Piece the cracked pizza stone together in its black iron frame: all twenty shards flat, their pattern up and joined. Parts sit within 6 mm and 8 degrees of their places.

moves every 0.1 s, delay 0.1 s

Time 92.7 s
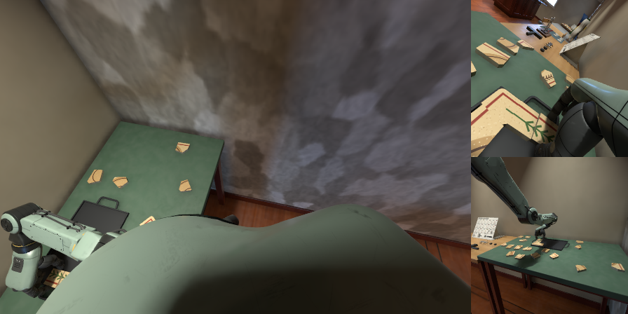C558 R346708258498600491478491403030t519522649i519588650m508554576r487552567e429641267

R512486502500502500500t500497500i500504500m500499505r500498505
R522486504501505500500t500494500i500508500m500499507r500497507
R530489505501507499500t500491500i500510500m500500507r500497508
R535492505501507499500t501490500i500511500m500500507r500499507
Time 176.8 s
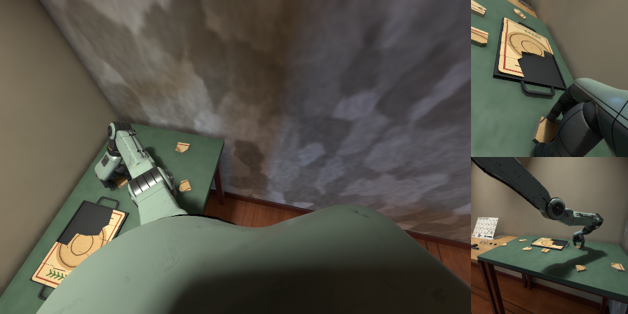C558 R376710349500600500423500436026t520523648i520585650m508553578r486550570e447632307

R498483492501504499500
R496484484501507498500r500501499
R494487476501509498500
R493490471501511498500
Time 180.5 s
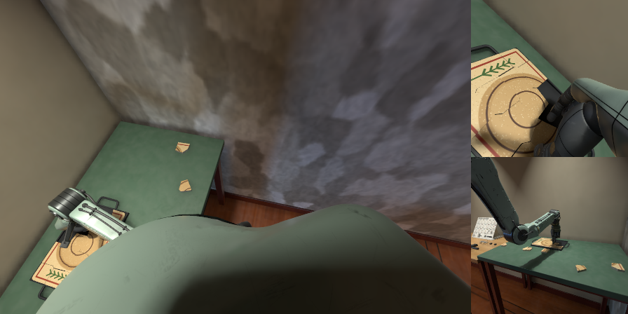C558 R365705298517599498402517507029t520522648i519587650m508554576r486551568e461660263

R531489518500513502500t500490500i500511500m500498509r500499506
R539491523501517502500t500493500m499500507r500499506
R545493526501520502500t500497500i500504500r500499505
R548495528501521502500m500501503r500499504
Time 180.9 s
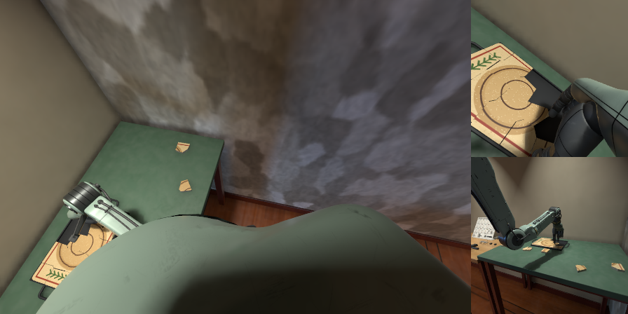C558 R378699305513599496405514527044t519512648i519599650m508552587r486549576e470664261

R550496529501522502500t500501500
R550497530502522501500m500500501
R550499529502522501500
R550500529502522501500
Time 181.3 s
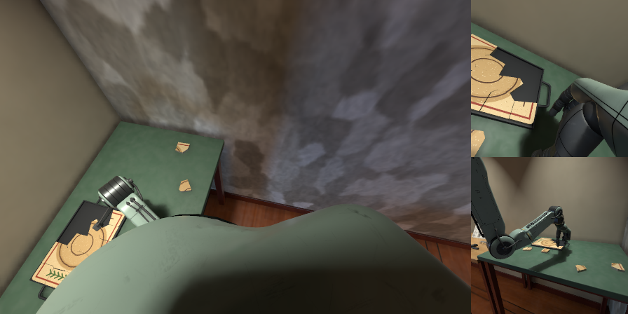C558 R399697318507600494418509557045t520512648i519600650m508553590r486548579e483667255

R550501529503522501500
R550502529503522501500
R550504529503522500500
R549505529503522500500
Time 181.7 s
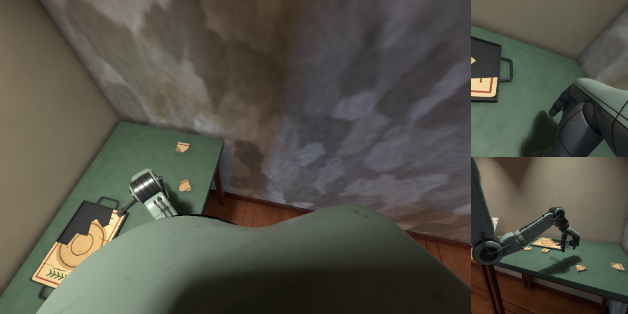C558 R421697331502600495442505581045t520512648i519600650m508553590r486548579e492668249

R545507526503520500500
R539508523503518500500
R530510517503514499500
R519510511502509499500
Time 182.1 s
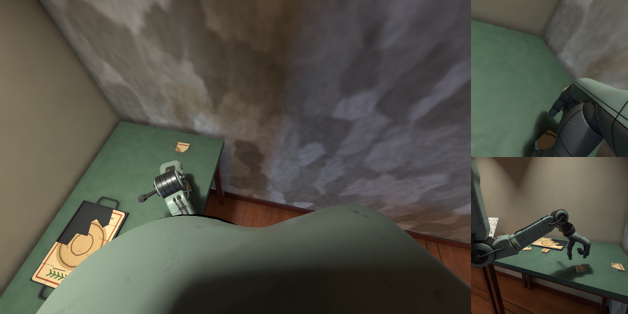C558 R441700343499600498469501595045t520512648i519600650m508553590r486548579e495668245

R509506506501505499500
R503503502
hold
hold
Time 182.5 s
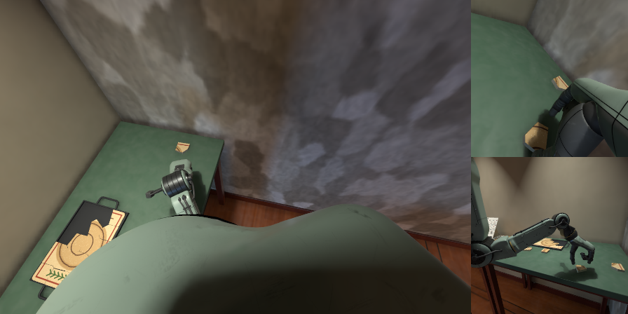C558 R446703346500600500478500598045t520512648i519600650m508553590r486548579e496668244

hold
R500511500t500504500i500497500
R500520500t500508500i500493500
R500518500t500511500i500490500
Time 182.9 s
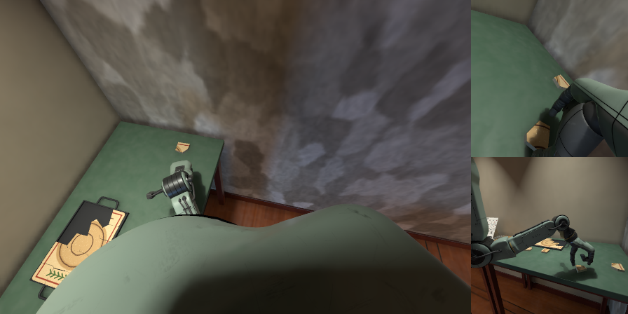C558 R446706346500600500478500597042t520514648i519598650m508553590r486548579e496668243

R500511500t500511500i500489500
R500505500t500510500i501489500
Rt500500499i500498500m500500499
Rt501503499i501495499m500500497r500500497
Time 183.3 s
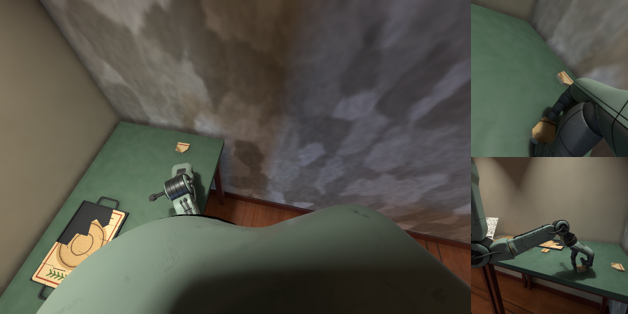C558 R446710346500600500478500598028t519524649i520589651m508552590r486548579e496668242

Rt501507499i501492498m500500496r500500496
Rm500500496
Rt500510499i501490499m500500496r500500497
Rm500500496r500500497
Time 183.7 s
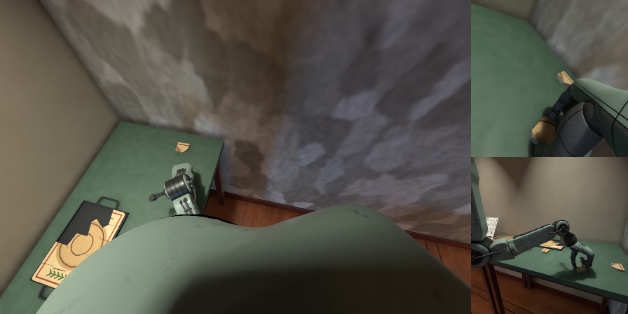C558 R446710346500600500478500598028t520524648i520588650m508553585r486548576e496668242

R500501500m500500496r500500497
R500500500m500500496r500501497
R500493500i501490498m500500496r500501497
R498485499
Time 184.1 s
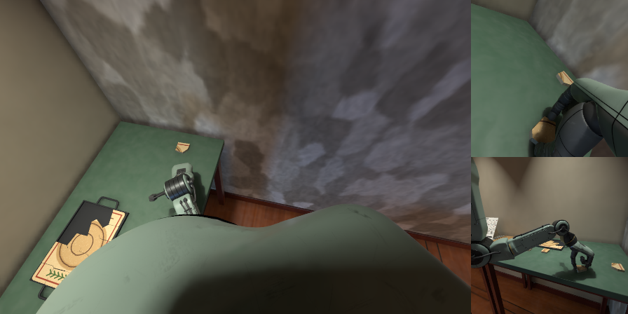C558 R446710346500600500478500598027t520524648i520588650m508553580r486549572e496668242

R489483495500501500500m500501497r500501497
R479485490499502500500
R467488485498503500500
R456489481498505500500r500502499
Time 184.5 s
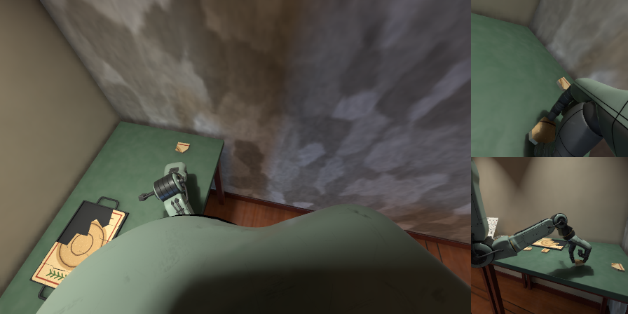C558 R440703343500600499480501598028t520523649i520588650m508554576r486550568e495668244

R449491477498506499500
R446492475497506499500
R445494475496506500500
R445495475496506501500
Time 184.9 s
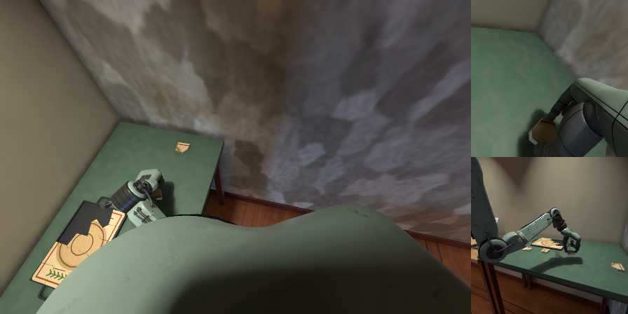C558 R417699332501600496489504599028t520523649i520588650m508554576r486552568e488668251

R445496475497506501500
R444497474497506500500
R444499474496506500500
R444500475496506501500
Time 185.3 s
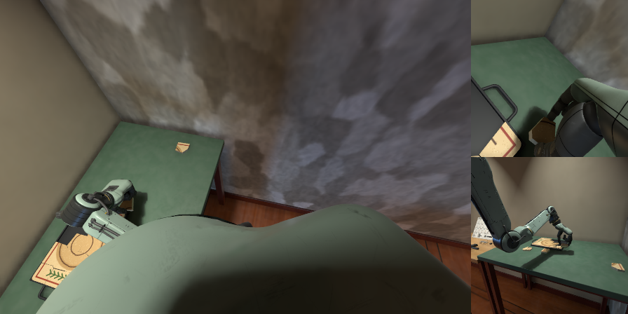C558 R392698320500600492499508600028t520523649i520588650m508554576r486552568e472665257

R445501475497506501500
R446502475497505501500
R450503476497505501500
R457505479498505501500
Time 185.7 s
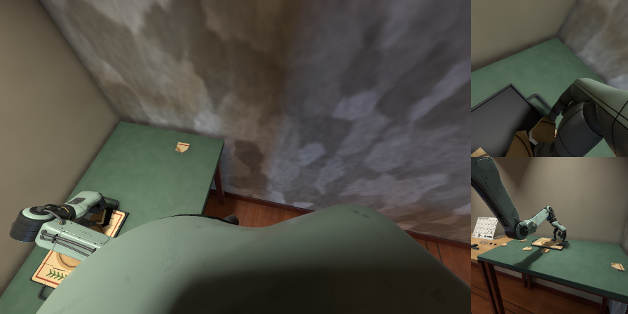C558 R367699308499599487509513599028t520523649i520588650m508554576r486552568e452658260

R468507485498504501500
R479508491
R490505496499501501500
R497501499
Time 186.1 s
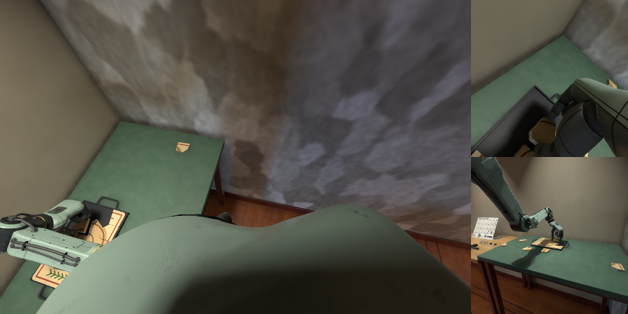C558 R355702302498599485514515598028t520523649i520588650m508554576r486552568e440651259

hold
hold
hold
R500506500
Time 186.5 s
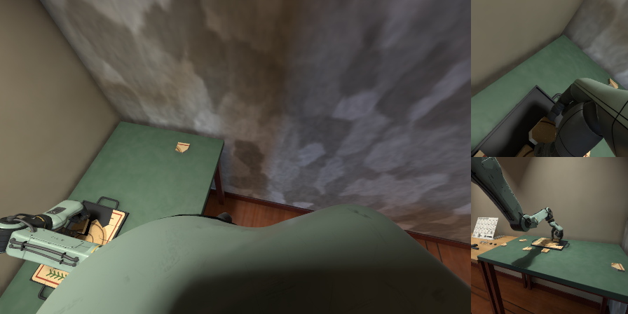C558 R354702302498599485514515598028t520523649i520588650m508554576r486552568e439650259

R500512500
R501513500t502510499
R501510500
R501506499
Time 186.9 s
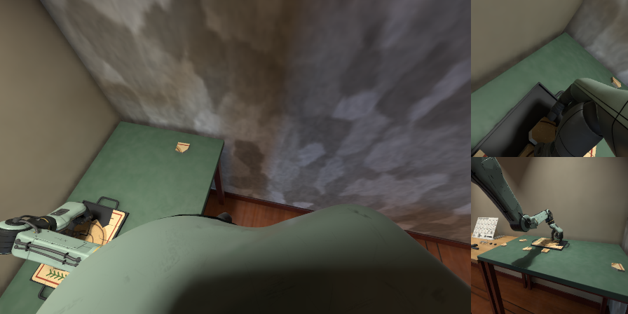C558 R354707302498599485514515598028t520523649i520588650m508554576r486552568e439650259

R501502498
R502500498
R502500498
R501500498
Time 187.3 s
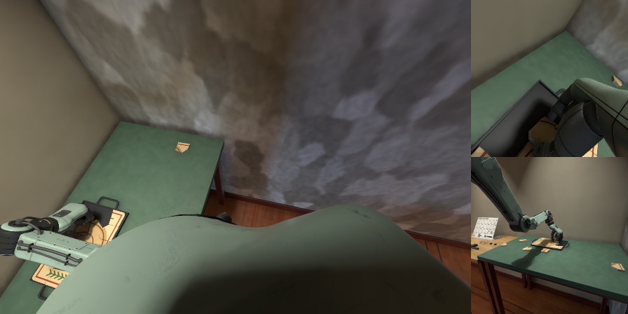C558 R355708301498599485514515598028t521523649i520588650m508554576r486552568e440651259

Rt499510498
hold
hold
Rt501500500i500498500
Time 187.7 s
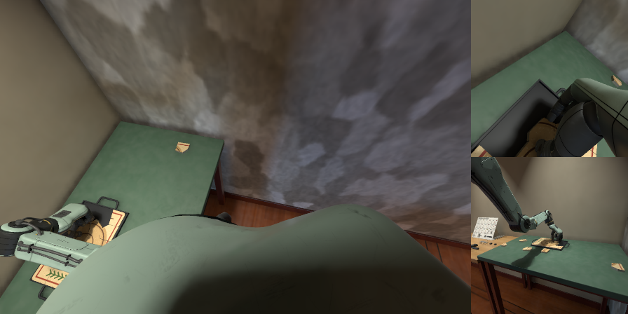C558 R355708301498599485514515598019t520531647i520584649m508554576r486552568e440651259

R500499499t501492502i500503501
R500497499t501491502i500504501
R500496499i500504500
R500492500t500496500
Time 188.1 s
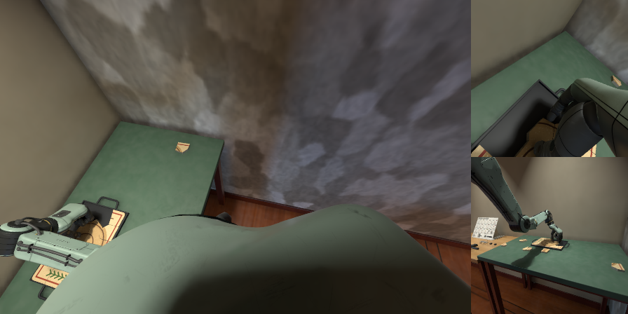C558 R355707301498599485514515598027t521524649i520587650m508554576r486552568e440651259

R501487499500499500500t499495500i499505500m500499506r500498505
R505486493501494499500t499492499i500508500m500498509r500497508
R510487484501487497500t499491500i500510500m500498509r500497508
R516489475502480495500i500507500m500500507r500499506
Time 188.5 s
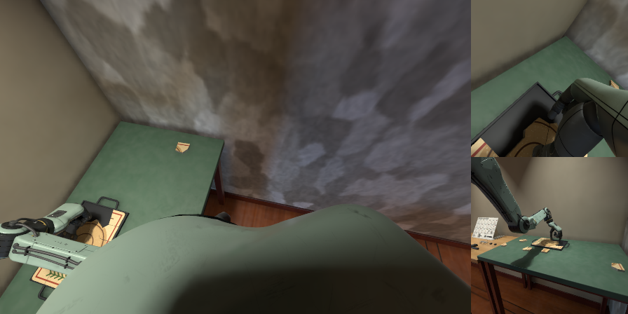C558 R357702298500599486507514599036t520517649i520595650m508552583r486549574e442652258

R520490468503474494500r500499504
R524493463503470494500m500501503r500500503
R525495460504468494500
R526497459505468494500
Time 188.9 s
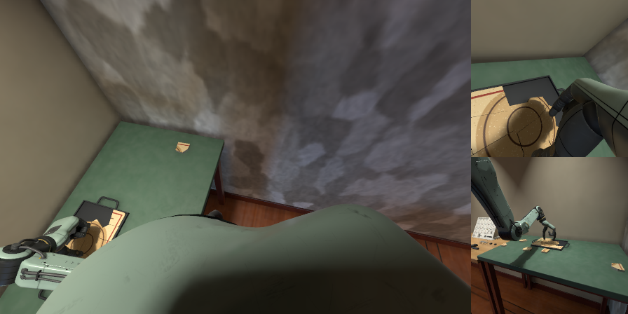C558 R367698284512599494467510594044t520512649i520600650m508552589r486548579e454659251

R527499459506467495500
R527501458506467496500
R528502458506467497500
R528504458507467497500
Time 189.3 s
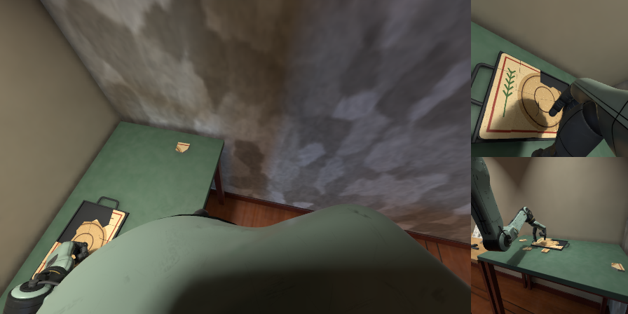C558 R379697266518598512426505567044t520512649i520600650m508552589r486549579e473666245

R528506459507467498500
R526507462506470499500
R524509467505474500500
R518511475503480501500
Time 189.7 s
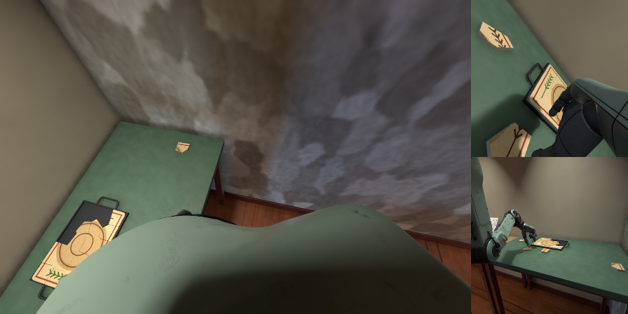C558 R390699250509595531403501526044t520512649i520600650m508552589r486549579e494668246

R512512483501486501500
R506508492500493500500
R501503497
hold
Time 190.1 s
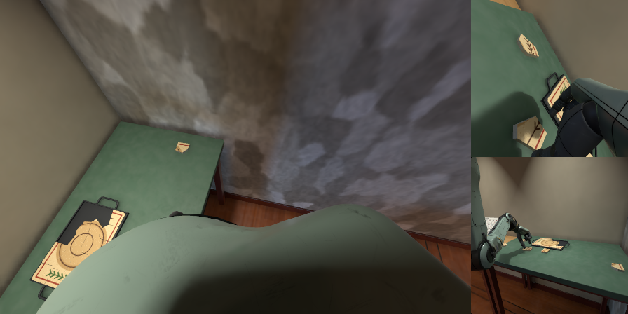C558 R395703244503594534400500508044t520512649i520600650m508552589r486549579e504667248

R500501500
hold
hold
hold
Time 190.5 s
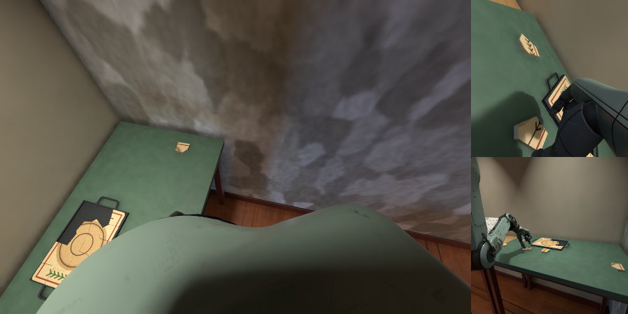C558 R395703244503594534400500509044t520512649i520600650m508552589r486549579e504667248

R500511500t500503500i500497500
R500520500t500507500i500493500
R500518500t500510500i500490500
R500511500t500511500i500489500
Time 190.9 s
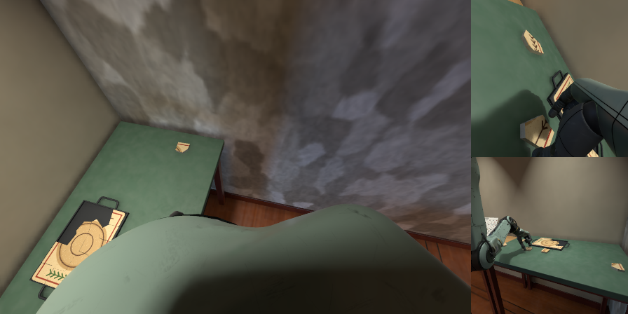C558 R395709244503594534400500509038t520517649i520595650m508552589r486549579e505667249

R500505500t499511500i500490500
Rt500499500i500499500
Rt500502499i500496499m500500499
R500501500t501506498i501492498m500500497r500500497
Rt501510498i501490498m500500496
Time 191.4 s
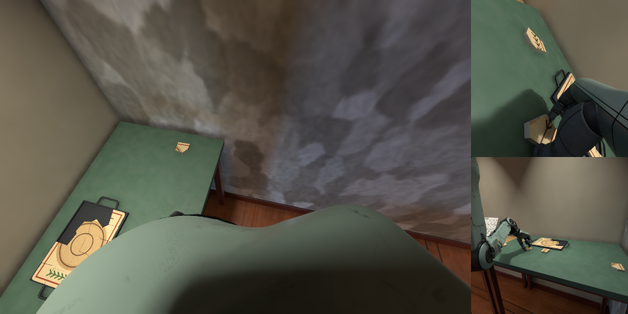C558 R395710244503594534400500509029t519522649i519589650m508552589r486549579e506667249

Rm500500496r500500496
Rt501511499i501490499m500500496r500500497
Rm500500496r500500497
R500499500t501510499m500500496r500500497
